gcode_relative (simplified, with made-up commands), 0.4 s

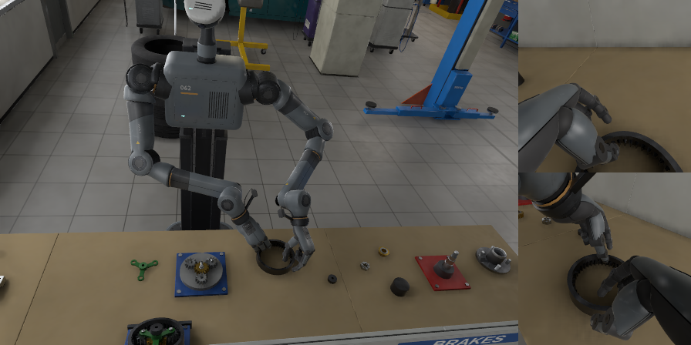R 440 228 36, -24 38 -89, 90 43 -6, 15, tips 17 24 124, 25 68 125, 6 44 75, -13 40 67. L 536 318 42, 24 -37 -90, -77 -63 6, 18, tips 17 -22 123, 26 -70 125, 6 -44 75, -13 -40 66. Base. Camera 1276 1 1034, -77 16 -62, 10 99 13

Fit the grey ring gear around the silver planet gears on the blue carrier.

T1 G91 G1 X-0.6 Y2.4 Z-11.7 A0.0 B0.0 C0.0 S14.2
T2 G91 G1 X2.6 Y-2.7 Z-12.8 A0.0 B0.0 C0.0 S13.0
T2 M100 (thumb) 0.2 0.8 0.0
T2 M100 (index) -0.4 0.8 0.0
T2 M100 (middle) 0.0 1.0 0.5
T2 M100 (ring) 0.3 0.8 1.7
